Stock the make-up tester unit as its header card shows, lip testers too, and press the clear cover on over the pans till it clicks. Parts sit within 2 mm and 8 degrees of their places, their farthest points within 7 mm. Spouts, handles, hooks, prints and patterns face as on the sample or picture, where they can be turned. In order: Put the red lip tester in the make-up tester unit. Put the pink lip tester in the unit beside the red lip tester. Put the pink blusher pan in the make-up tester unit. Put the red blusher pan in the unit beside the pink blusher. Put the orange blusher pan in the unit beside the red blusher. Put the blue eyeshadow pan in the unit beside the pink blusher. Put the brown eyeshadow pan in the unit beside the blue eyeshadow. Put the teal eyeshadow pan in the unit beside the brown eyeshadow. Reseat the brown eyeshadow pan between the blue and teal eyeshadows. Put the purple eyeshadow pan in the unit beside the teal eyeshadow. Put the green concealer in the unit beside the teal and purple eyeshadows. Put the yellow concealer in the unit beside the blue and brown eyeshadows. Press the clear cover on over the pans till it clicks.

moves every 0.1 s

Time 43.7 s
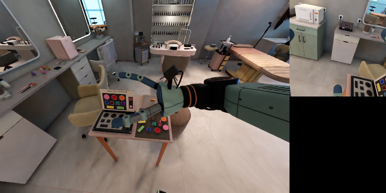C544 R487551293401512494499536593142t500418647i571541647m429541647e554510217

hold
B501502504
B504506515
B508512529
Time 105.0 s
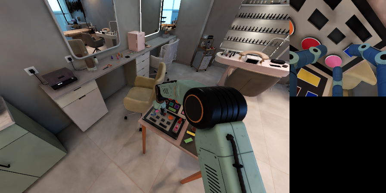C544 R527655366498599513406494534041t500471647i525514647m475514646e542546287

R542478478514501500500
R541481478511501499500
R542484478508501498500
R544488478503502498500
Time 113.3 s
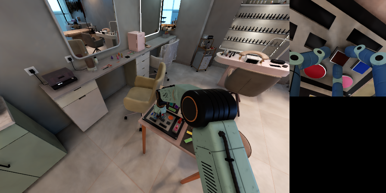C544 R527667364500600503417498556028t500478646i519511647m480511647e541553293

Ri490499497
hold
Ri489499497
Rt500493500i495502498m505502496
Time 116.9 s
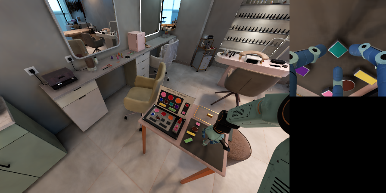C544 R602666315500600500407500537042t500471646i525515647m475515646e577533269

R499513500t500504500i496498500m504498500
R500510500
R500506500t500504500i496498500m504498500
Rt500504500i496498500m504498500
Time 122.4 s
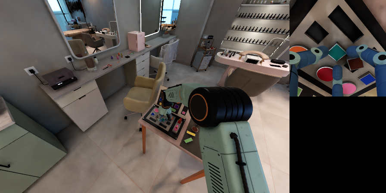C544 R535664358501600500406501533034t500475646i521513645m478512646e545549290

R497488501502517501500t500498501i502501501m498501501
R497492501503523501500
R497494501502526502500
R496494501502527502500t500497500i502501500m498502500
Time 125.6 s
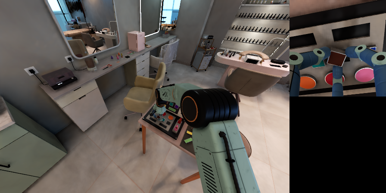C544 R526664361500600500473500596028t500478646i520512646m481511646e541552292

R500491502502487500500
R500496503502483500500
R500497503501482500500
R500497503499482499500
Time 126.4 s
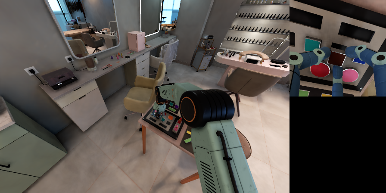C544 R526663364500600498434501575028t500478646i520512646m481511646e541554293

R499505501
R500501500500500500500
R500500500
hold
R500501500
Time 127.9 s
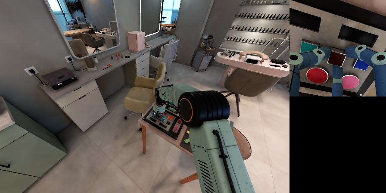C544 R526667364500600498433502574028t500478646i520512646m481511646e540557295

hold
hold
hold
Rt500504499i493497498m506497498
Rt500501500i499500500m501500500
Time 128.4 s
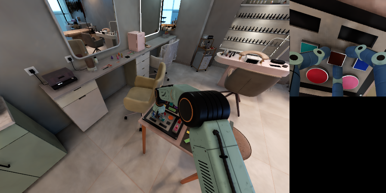C544 R526667364500600498433502574028t500478646i520512646m481511646e540556295

Rt500498500i502501500m498501500
Rt500497500i502501500m497502500
Rm498501500
Ri501501500
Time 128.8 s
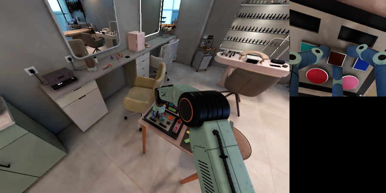C544 R526667364500600498433502574032t500475646i522512646m479512645e540556294

hold
R500500500i502501500m498501501
R502494500501499500500
R505484499i501500500
R513474495505498500500t500497500i501501500m498501500
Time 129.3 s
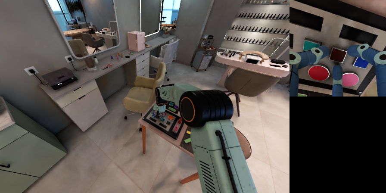C544 R527664364500600498433501574035t500475646i523513646m478513646e541554293

R523468491511496501500i501501500m498502500
R532466487515494500500t500497500m498502500
R537469485515493498500i502501500
R541474484514493497500i501500501
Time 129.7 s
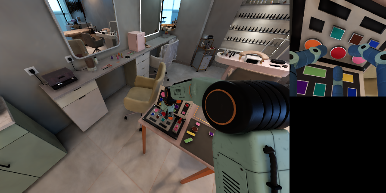C544 R540650359499598518427487567040t500472646i524514646m476514646e548536279

R544481483512493496500i501500501
R548489482508493495500t500499500m499500500
R549496482503494494500
R548501483500494494500
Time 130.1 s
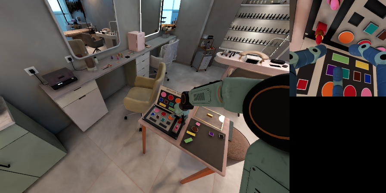C544 R560644352503595531419484557041t500471646i525514647m475515646e556527268

R549505484499494494500
R548508484498494495500
R548510483498493495500
R549512483496493495500
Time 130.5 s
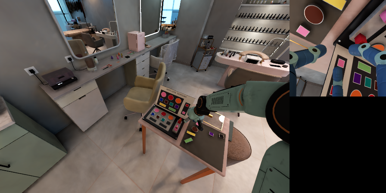C544 R582648344507595530413491548042t500471646i525514647m475515646e564527266

R547513484492494497500
R547515484488494499500
R547516485486493501500
R547517485486493503500
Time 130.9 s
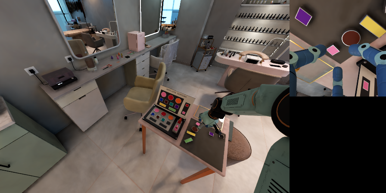C544 R602654337506599515408499540042t500471646i525514647m475515646e574532270

R545517486486493504500
R538517487489495504500
R527516491494497502500
R516512495
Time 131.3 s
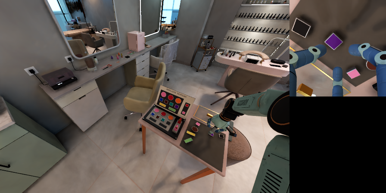C544 R618661331499600500405499532042t500471646i525514647m475515646e584542275

hold
R501501499
hold
hold
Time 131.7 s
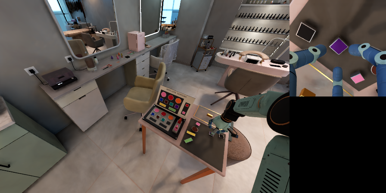C544 R620663331500600500405500532042t500471646i525514647m475515646e586543276

R499506499
R498512498
R498515499
R499513500t500504501i495497500m504498501
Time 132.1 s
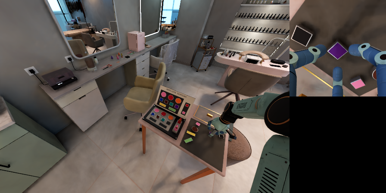C544 R620667330500600500405500532042t500471646i525514647m475515646e586545277

R500510500
R500506500t500504500i495497500m504498500
Rt500503500i499499500
Rt500505498i494497498m506496498
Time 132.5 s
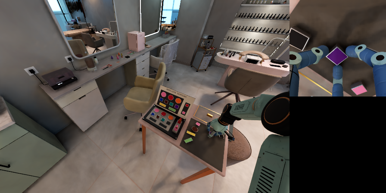C544 R620670330500600500405500532033t500475647i520512647m478513647e587546278

R500500500t500504500i498499500m503498500
Rt500504499i494497498m505497498
Rt500507497i490494495m510494495
Rt500511495i486492493m514492493
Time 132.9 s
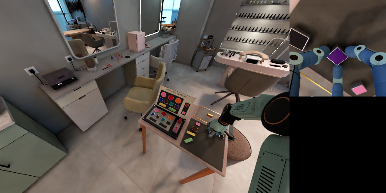C544 R620670330500600500405500532029t500477647i519511646m480512646e587546278

R499498500
R495490501502501499500t500507497i491496496m509495496
R488480503504501497500
R476473506509500495500
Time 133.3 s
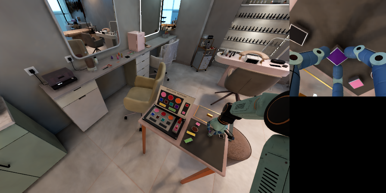C544 R617665331502600503406501533028t500477646i518510646m480512646e584542276

R464471509514500494500
R456471511516500494500
R453474512515499496500
R452477513510499499500
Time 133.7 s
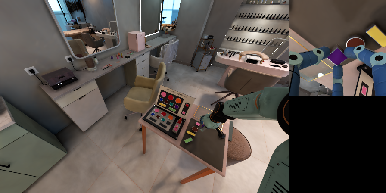C544 R600653336510596524405502533028t500477646i518510646m480512646e571529267

R451478514506500502500
R450481515503500503500
R449484515501499504500i491494496m510493495
R449491515498499504500t500506498i492495497m509494496
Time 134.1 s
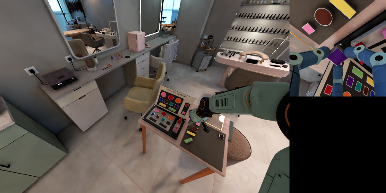C544 R578645342507595530405497532028t500477646i518510646m480512646e562524263

R448498516496500504500t500507497i491494496m510493495
R451511516491500504500t500509496i489494495m512493494
R455523515486499505500t500510496i488493494m513492494
R461532514483499504500
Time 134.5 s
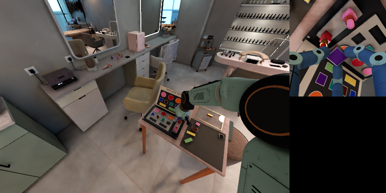C544 R556649349502598517406496532027t500477646i518510646m480511646e555530272

R467537511484500502500
R480533507490500501500t500508497i490495496m511493495
R490526503495500501500t500506498i492496497m508494497
R496514501
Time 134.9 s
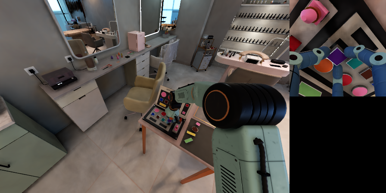C544 R546663351500600500406500533028t500477646i518510646m480511646e551544286

R499505500m509494496
hold
hold
R500500500
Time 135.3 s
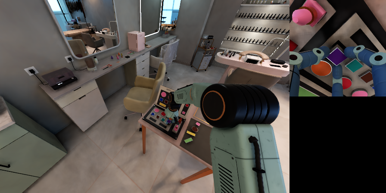C544 R546664352500600500406500533028t500477646i518510646m480511646e551544287

R499502499501499500500
R498503498501498499500
R499503498
R500504499
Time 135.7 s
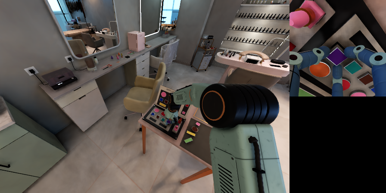C544 R545665351501600501405500531028t500477646i518510646m480511646e550544287

R500505500
R500505500
hold
hold
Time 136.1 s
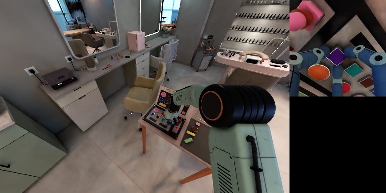C544 R545667351501600501405500531028t500477646i518510646m480511646e550545287

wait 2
Rt500504499i496497499m505497498
R500501500t500501500i499500500m501500500
Rt500498500i502501500m498501500
Rt500496500i503502500m497502500
hold
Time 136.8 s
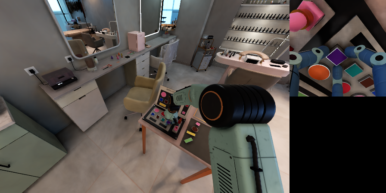C544 R545667351501600501405500531031t500475646i519511646m478512646e550545287

hold
Ri502501500
Ri502501500
Rt500498500i503501500m499501500
R500500500
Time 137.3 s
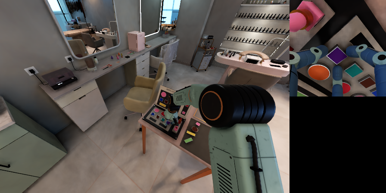C544 R545667351501600501405500531036t500473646i522512646m477513646e550545287

R501495500i501501500
R502485499500499500500m499500500
R504475496502497500500t500501500i499500500m502499500
R507470492507493500500t500505499i494497499m507497498
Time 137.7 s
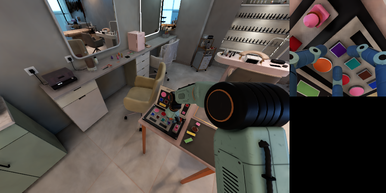C544 R547659350501600503404500528037t500472646i522513646m477513646e551541284

R511468489510489499500t500501500i499500500m501500500
R514466485511487498500t500505499i495497498m506497498
R519471481509486497500t500499501i504502501m497501501
R528480474505485496500
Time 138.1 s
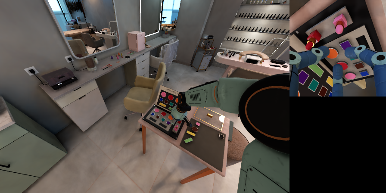C544 R554646343501598518400500507030t500475646i520511645m480511645e554528269

R533494469501484496500
R534508469498484496500
R532518472495484497500
R528522475491485498500
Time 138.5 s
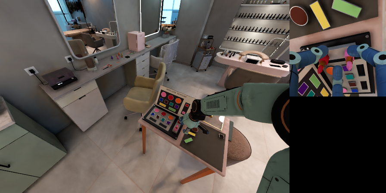C544 R569650330501599515401504483036t500474647i523513646m477513646e559524262

R524522478489487499500
R521521482488488500500
R518521485490491501500
R514520488495495501500
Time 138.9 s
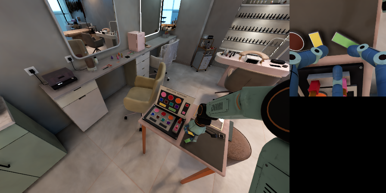C544 R577660321499600500405499468036t500474647i523513646m477513646e564529268

R508515492
R503508495
hold
hold
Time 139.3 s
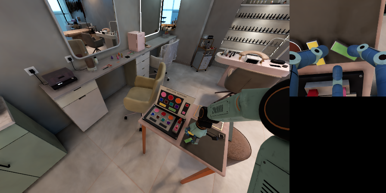C544 R579663320499600500406499467036t500474647i523513646m477513646e566530270

R500506499499501499500
R500512498
R499515499
R500514499t500505500i497498500m504498500
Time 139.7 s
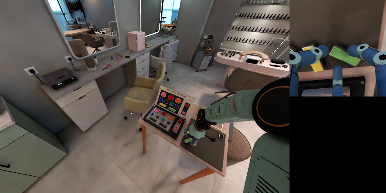C544 R578668319500600499405500468036t500474647i523513646m477513646e566532273

R500509499
R500506500t500505500i496498500
Rt500504500i496498500m504498500
hold
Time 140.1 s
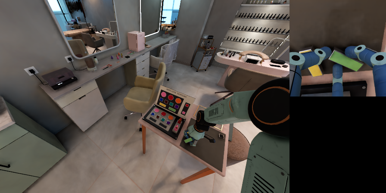C544 R579670319500600499405500468025t500480647i519511646m482510646e567534275

Rt500502499m502499499
Rt500506497i493496497m507496497
Rt500510495i488493494m512494494
Rt500510496i487493493m513493494
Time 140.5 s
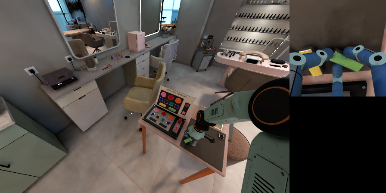C544 R579670319500600499405500468019t500484645i517509646m484509645e567534275

R500498500
R499489500502502499500t500505498
R498478501504505499500i487497495m513496494
R493466503508511499500
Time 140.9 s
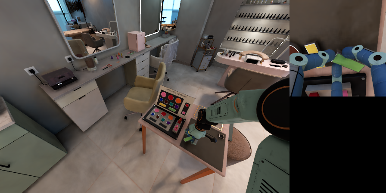C544 R578663320501600503404502473016t500487644i517507645m484507645e566531271

R488460506511516500500m513497494
R479460511512519502500i487497494
R471466516510520503500t500503499i487498494m514497494
R464475522506520504500
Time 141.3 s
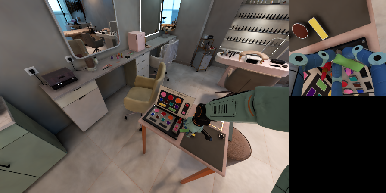C544 R568647326502598519400502503016t500487644i516508645m484507645e559521258

R461484525502519506500i486498494
R459492526500519507500m514498494
R458499526498520506500t500502499i488499495m513499495
R460510525494520505500t500501499
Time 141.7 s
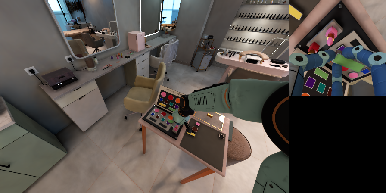C544 R549644337500599517405495532016t500487644i517508645m484508645e554523261

R464522523490520505500m512499495
R474534517488519504500i488499495
R484539511488517502500t500501500i485498494m515497493
R491535506493511501500
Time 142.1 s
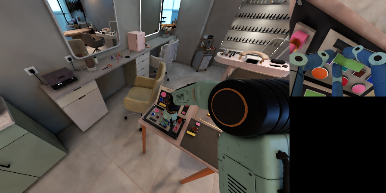C544 R539659343499600499418499557017t500487644i516508645m484508645e548536278

R497526502
R500513500
Ri486499495m514498494
Rt500500499i487499495m513499494
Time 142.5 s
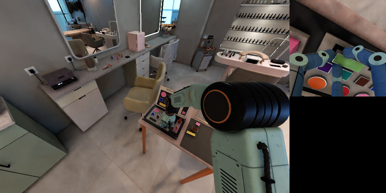C544 R539664343498600499418499558017t500487644i517509645m484508645e548540283

Rt500499500
Ri487500495m513499495
R501501498501500502500t500505498i489495495m511495495
R502503496502499504500
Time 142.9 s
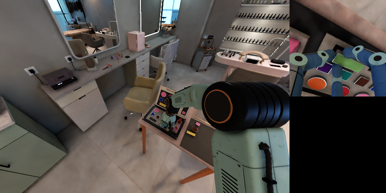C544 R539664343496600501418497558017t500487644i517509645m484508645e548540283

R503503496503499504500
R501503498502499502500i488495494
R500504499
R500505500
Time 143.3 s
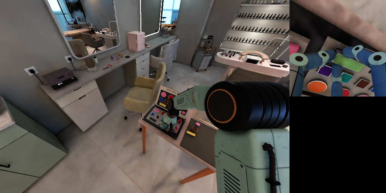C544 R539666342494600503418493556016t500487644i517508645m484507645e550539282

R500504500
R500502500i488496495
Rm512496495
Ri488497495
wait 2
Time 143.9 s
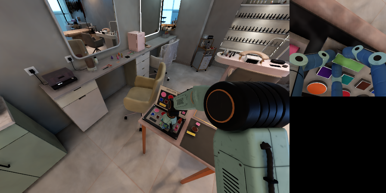C544 R539667342494600503418493556016t500487644i517508645m484507645e550540283

R500501500
Rm512497495
hold
Ri488497495
hold
Rt500503499
Rt500502499i492498497m508498497
R500502500t500501500i498499499m502499499
Rt500499500i501501500m499501500
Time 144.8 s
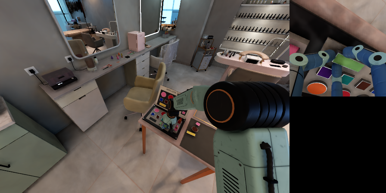C544 R539667342494600503418493556017t500487644i518508646m484507645e550540283

Rt500496500i503502500m497502500
Rt500492500i504503500m495503500
Rt500488502i506505501m493505501
Rt500486503i507506501m493506502
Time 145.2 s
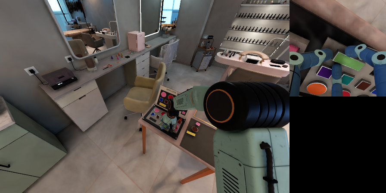C544 R539667342494600503418493556028t500481643i522511646m479510645e550540283

Rt500486504m493506502
Rt500487504i501501501m495505502
Rt500491503i501501500m497503501
Rt500499501i494497498m505497498
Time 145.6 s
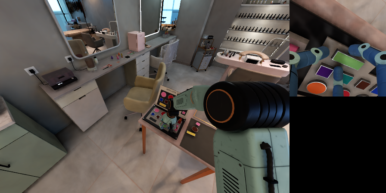C544 R539667342494600503418493556038t500476644i525514646m476515646e550540283

R500502499t500505499i489494496m511492496
R501500498t500508498i487492495m515490494
R502492493501501500500i490494496
R503482484502504500500t500494503i506503503m493504503
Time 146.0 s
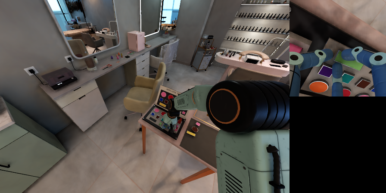C544 R540664340494600504419493558015t500483643i513507642m486507643e550538281

R506477470506512500500i509506505m491506504
R510477461509520500500
R518478458508524500500i504503502m495503502
R526481464505524501500m499501500
